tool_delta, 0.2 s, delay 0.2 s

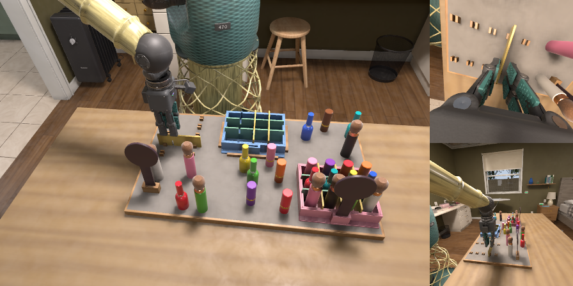R -156 585 626, 0 100 0, -14 0 -99, 18. Camera 679, -3 72 69, 100 5 0

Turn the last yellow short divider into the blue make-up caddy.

R500499504500500500500
